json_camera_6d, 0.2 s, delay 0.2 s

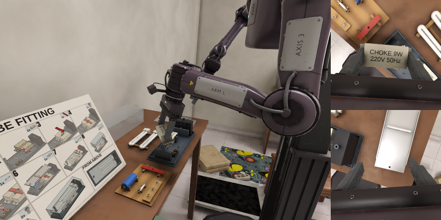R 153 -60 1032, -44 84 32, 2 -35 94, 84. L -5 74 686, -27 91 31, -29 -38 88, 76. Base. Camera 454, 2 -94 -35
{"right": {"position": [0.153, -0.060, 1.032], "rotation": [-0.899, -0.417, -0.137, 0.017, -0.345, 0.938], "gripper": 0.084}, "left": {"position": [-0.005, 0.074, 0.686], "rotation": [-0.920, -0.147, -0.363, -0.287, -0.379, 0.880], "gripper": 0.076}, "base": [0.000, 0.000, 0.000]}

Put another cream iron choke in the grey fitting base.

{"right": {"position": [0.153, -0.060, 1.032], "rotation": [-0.898, -0.417, -0.137, 0.017, -0.346, 0.938], "gripper": 0.084}, "left": {"position": [0.034, 0.053, 0.750], "rotation": [-0.944, -0.302, -0.129, 0.005, -0.406, 0.914], "gripper": 0.066}, "base": [0.000, 0.000, 0.000]}
